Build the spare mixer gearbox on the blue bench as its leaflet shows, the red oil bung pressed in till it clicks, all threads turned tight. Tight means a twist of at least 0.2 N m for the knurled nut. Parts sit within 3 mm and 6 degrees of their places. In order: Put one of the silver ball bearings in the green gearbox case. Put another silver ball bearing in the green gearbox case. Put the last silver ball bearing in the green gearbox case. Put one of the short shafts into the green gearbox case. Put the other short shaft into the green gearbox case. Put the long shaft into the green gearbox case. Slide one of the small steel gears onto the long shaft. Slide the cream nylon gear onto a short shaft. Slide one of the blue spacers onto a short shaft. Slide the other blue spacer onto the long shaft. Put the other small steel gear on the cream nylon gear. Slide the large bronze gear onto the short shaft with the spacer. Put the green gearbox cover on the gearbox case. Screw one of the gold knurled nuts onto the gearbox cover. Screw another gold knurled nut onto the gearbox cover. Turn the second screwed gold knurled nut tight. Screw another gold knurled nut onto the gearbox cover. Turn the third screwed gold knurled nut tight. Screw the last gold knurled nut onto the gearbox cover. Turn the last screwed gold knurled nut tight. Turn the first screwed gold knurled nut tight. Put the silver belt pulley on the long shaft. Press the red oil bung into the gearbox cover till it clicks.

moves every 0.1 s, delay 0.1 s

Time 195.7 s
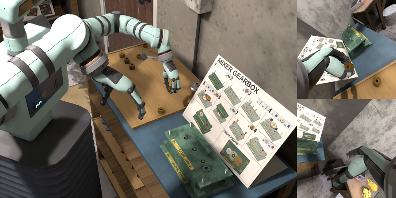C540 R486635399500600500593500463081t513490603i518589604m503590605e413609355 L522713509499600501442499582019t513479604i520448605m505446605e464679586

L495494444498506499500e536516465
L496495444499506500500e535519461
L496499445499505500500e532518458
L496504449499505499500e525517459
L497510464499504499500e514517470
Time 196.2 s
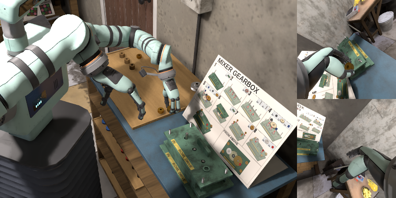C540 R486635399500600500593500463081t513490603i518589604m503590605e413609355 L521712479499600500451499587019t513479604i520448605m505446605e484687568

L498514481e503515483
L498510493e499510492
L498502499500501499500
hold
hold
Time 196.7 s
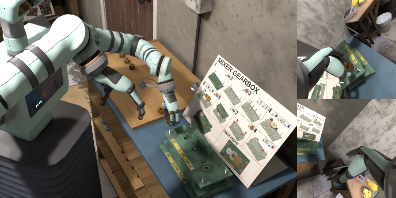C540 R485635399500600500593500463081t513490603i518589604m503590605e412609355 L520717471500600500454500589019t513479604i520448605m505446605e487692559

hold
hold
hold
L500499500
hold
L499498500
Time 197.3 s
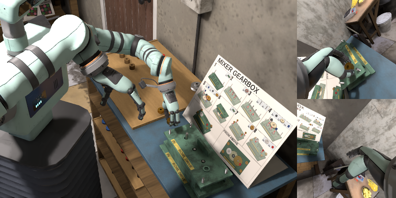C540 R485635399500600500593500463081t513490603i518589604m503590605e413609355 L520717471500600500454500589019t513479604i520448605m505446605e487692559

hold
hold
L498507498
L498514497
L498512498
L498508499
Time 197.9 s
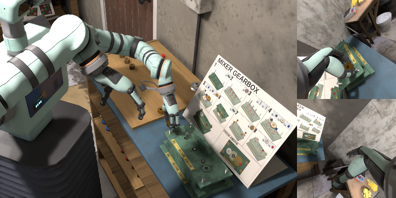C540 R485635399500600500593500463081t513490603i518589604m503590605e413609355 L520721470500600500454500589019t513479604i520448605m505446605e486694558

L499505500
L499503500
L499502500
L499502500
hold
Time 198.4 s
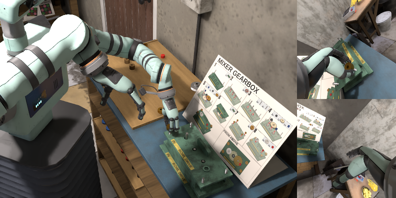C540 R485635399500600500593500463081t513490603i518589604m503590605e413609355 L520725470500600500454500589019t513479604i520448605m505446605e485697558

hold
hold
L499502500
L499505500
L499506500
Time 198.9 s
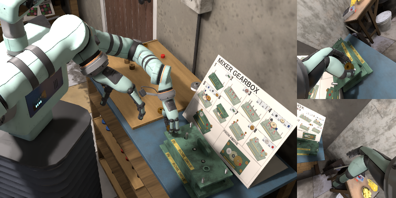C540 R485635399500600500593500463081t513490603i518589604m503590605e413609355 L520726470500600500454500589019t513479604i520448605m505446605e484697558

L499506500
L499503501
L499500501
L499499500
hold
Lt500490498i499505499m500505498
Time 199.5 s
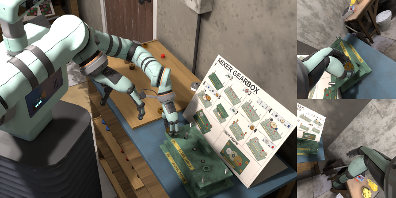C540 R485635399500600500593500463081t513490603i518589604m503590605e413609355 L520729470500600500454500589019t513479604i520448605m505446605e483699558

Lt500497499i500502499m500502499
L499498500t500501500i500499500m500499500
Lt500501500m500499500
Lt500501500i500498500m500498500
Lt500502500i500497500m500497500
L498498501t500505500i500493500m500493500
L497498506t500507500i500490500m500492500
L495498510t500504500
L491499506
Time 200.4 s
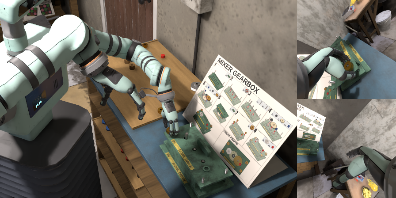C540 R485635399500600500593500463081t513490603i518589604m503590605e413609355 L520728472500600500454500589036t513486604i520438605m505437605e483698559

L489499500
L487499499
L486499501t500499500m501504499
L487499505m501506499e494503505
L490499509m501508498
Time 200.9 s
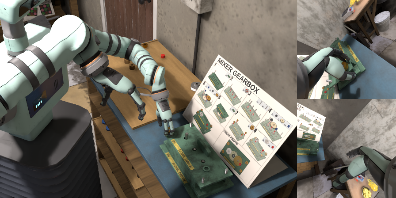C540 R486635398500600500593500463081t513490603i518589604m503590605e413609355 L514728473500600500454500589041t513486604i520435605m505430606e481698562

L495499511m500509498
L500499513m499509498
L505499512m498508498
L509500510m498506499
L512500509
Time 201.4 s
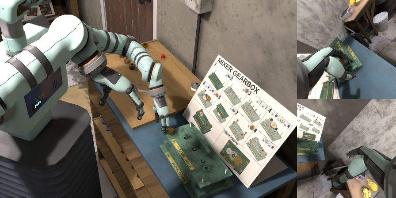C540 R485635399500600500593500463081t513490603i518589604m503590605e413609355 L513728478500600500454500589036t513486604i520435605m507440603e478697566

L513500508m499498501
L513501505m499496502
L513501503m499496502
L512501498i499493501m500496501
L511501494i499491501
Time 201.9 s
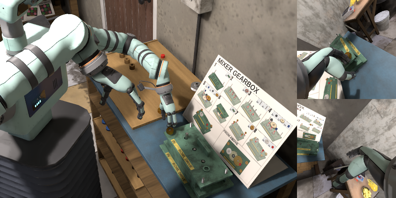C540 R485635399500600500593500463081t513490603i518589604m503590605e413609355 L519728481500600500454501589033t513486604i520443604m505438605e478696567

L508500490i499488501
L503500487i500486501m500499500
L497499486i501485501
L493498487500500500500i501489501
L489498489
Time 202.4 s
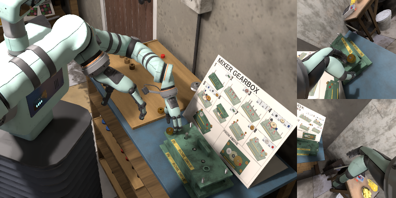C540 R486635399500600500593500463081t513490603i518589604m503590605e413609355 L522729476500600500453500589040t513486604i518430605m505436605e481697563

L488498493i502502500
L488499495i501507500
L488499495i501507500
L487499498i500505500
L486499501m501505499e495505502
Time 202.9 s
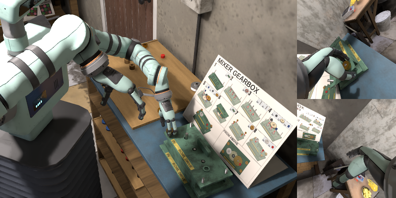C540 R486635399500600500593500463081t513490603i518589604m503590605e413609355 L517729472500600500453500588041t513486604i520434606m505431606e482698561

L487499505m501506499
L490499509m501508499
L495499512m500509499
L500499513m499509499
L506499512
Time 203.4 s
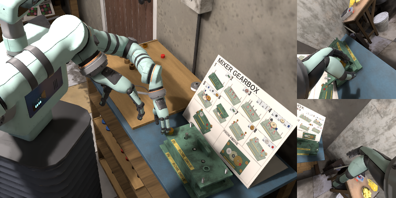C540 R485635399500600500593500463081t513490603i518589604m503590605e412609355 L512729476500600500454500589038t513486604i520435606m507434606e478699564

L510500510m498506499
L513500509m497502499
L514501508m498497500
L513501505m498494501
L513501503m499494502
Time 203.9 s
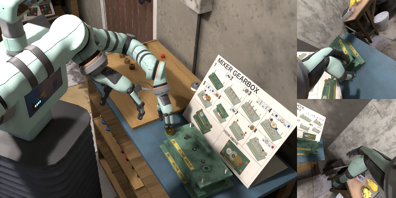C540 R485635399500600500593500463081t513490603i518589604m503590605e413609355 L516728480500600499454501589033t513486604i521440605m505441603e478696567

L512501499i499493500m499495501
L511501494i500491501m501497501
L508501490i500488501
L503500487i501486501
L497499486i502485501
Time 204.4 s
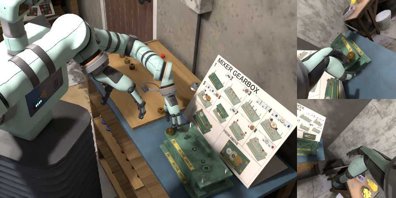C540 R486635399500600500593500463081t513490603i518589604m503590605e413609355 L523729479500600500453500589035t513486604i518441605m505435605e480696565

L493498487i502489500
L489498490i502494500
L489498494i501501500
L493499497i500506500
Li500507500
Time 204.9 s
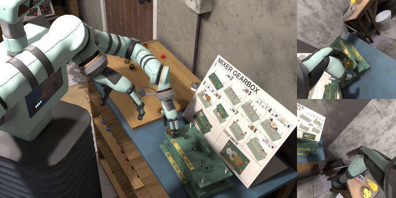C540 R485635399500600500593500463081t513490603i518589604m503590605e412609355 L519729473500600500453500588042t513486604i520429605m505434606e482698561

hold
Li500504500m501502499
L497498500i499504500m501502499
L493499498i499505500
L488499496m500503500
